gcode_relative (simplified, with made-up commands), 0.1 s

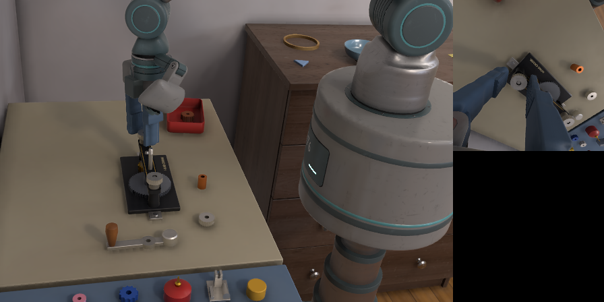R 509 13 69, -3 6 -100, -57 82 7, 38. Base. Camera 523 991 652, -15 -84 -52, -99 11 10

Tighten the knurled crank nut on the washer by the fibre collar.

G91 G1 X-1.9 Y-3.0 Z0.3 A-0.2 B0.0 C11.7 S38.0
